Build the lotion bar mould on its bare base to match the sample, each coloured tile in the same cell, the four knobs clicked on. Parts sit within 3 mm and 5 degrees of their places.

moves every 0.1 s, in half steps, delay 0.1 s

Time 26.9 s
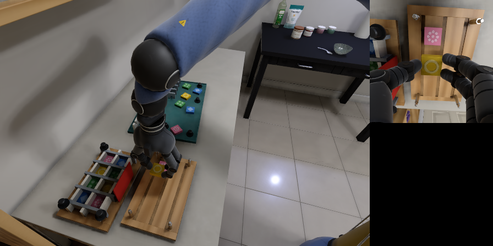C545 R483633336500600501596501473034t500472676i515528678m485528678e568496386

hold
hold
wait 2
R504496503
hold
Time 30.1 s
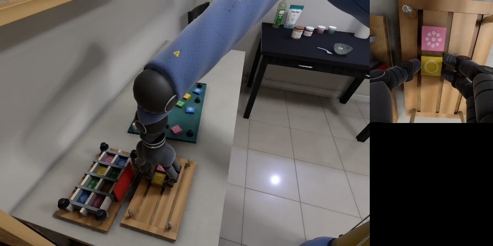C545 R483646336500600502596501474037t500470677i515529678m485529678e564503385

Rt500497500
Ri500501500
hold
hold
R504470503
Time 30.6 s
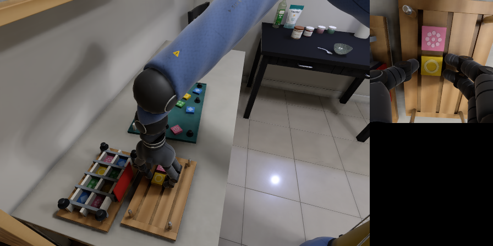C545 R483646336500600502596501474044t500466677i515533678m485533678e564503385

R506442508
R512430525
R518438547500498500500t500499500i500501500m500501500e534466515
R524460573499496498500
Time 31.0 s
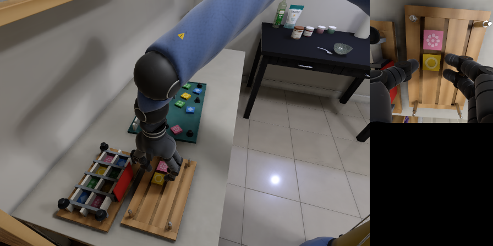C545 R484636339499600502596501474045t500466677i515533678m485533678e568496386

R531484592497496499500
R533500602498496501500
R534506603500496500500
R534508603500496500500
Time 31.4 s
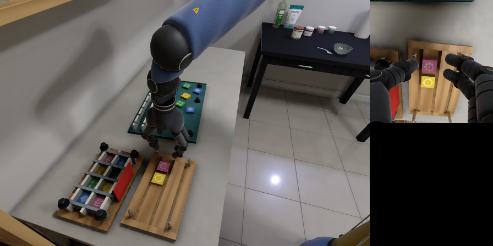C545 R490632361499600501597501477046t500465677i515534678m485534678e582486392

R534508603500496500500
R534506603500494500500
R533506602500494500500e527500518
R535508601500496500500
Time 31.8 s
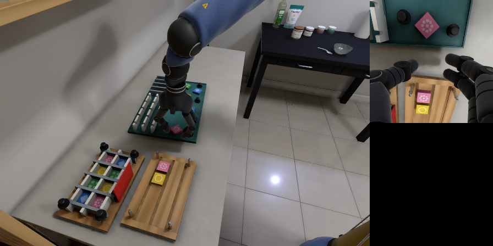C545 R498635384500600501598500481046t500465677i515534678m485534678e590483396

R534508603500496500500
R533508602500496500500
R533508602500496500500
R533508602500496500500
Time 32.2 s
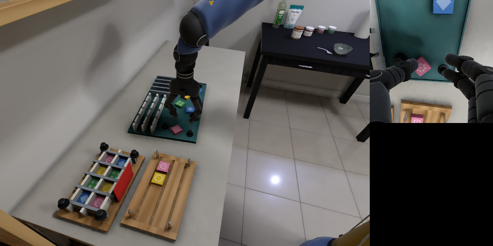C545 R505637407500600500599500484046t500465677i515534678m485534678e596482399

R533506597501496502500e510516517
R527504574501496502500e505518515
R518502551e495518507
R509500523e488516503
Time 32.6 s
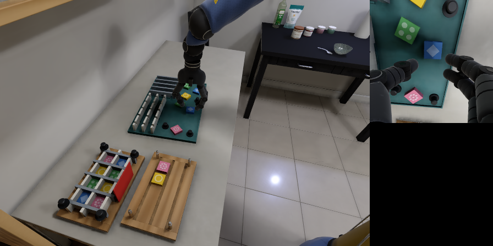C545 R511639426500600499599500487046t500465677i515534678m485534678e599483401

R502498504
hold
hold
hold
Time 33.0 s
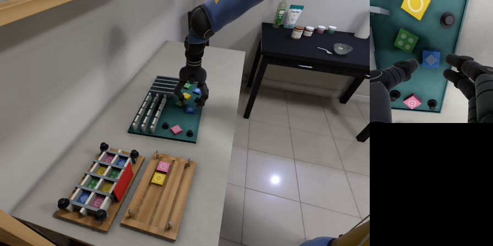C545 R512639428500600500599500487046t500465677i515534678m485534678e599483402

hold
hold
R500498496
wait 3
R502514499
